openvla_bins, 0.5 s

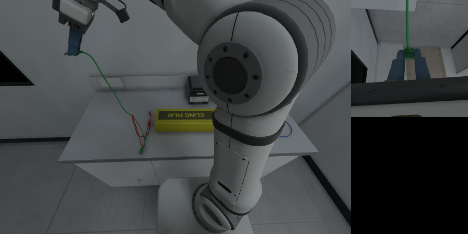R -280 -190 362, -56 62 55, 21 75 -63, 15. Base. Head -1 50. Camera 1467, 0 -64 -77

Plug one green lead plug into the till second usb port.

156 65 66 128 174 182 18 128 128 128 128 128
